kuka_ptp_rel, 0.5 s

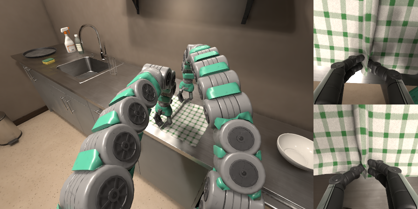R joints 38 16 -12 12 17 27 -58, 687 -448 18, 1 1 -100, 80 60 1, 5, tips 0 -11 145, 12 12 147, -12 11 147. L joints -88 14 29 8 -39 30 78, 531 -236 18, 1 1 -100, -81 -59 -1, 6, tips 0 10 146, 12 -11 147, -12 -14 147. Camera 31 -28 593, 74 -25 -63, -32 -95 0

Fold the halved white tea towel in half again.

R: PTP_REL {A1 0.00, A2 -0.03, A3 0.05, A4 -0.09, A5 -0.05, A6 0.15, A7 0.04}
R: GRIP(0.6)
R: SET_thumb({thumb_x 0.0, thumb_y -2.5, thumb_z 0.0})
R: SET_index({index_x 0.0, index_y -6.5, index_z -0.3})
R: SET_middle({middle_x 0.0, middle_y -7.0, middle_z -0.4})
L: PTP_REL {A1 0.05, A2 -0.04, A3 -0.08, A4 -0.03, A5 -0.01, A6 0.09, A7 -0.01}
L: GRIP(0.0)
L: SET_thumb({thumb_x 0.0, thumb_y 3.6, thumb_z 0.3})
L: SET_index({index_x 0.0, index_y 5.3, index_z -0.5})
L: SET_middle({middle_x 0.0, middle_y 4.5, middle_z -0.2})
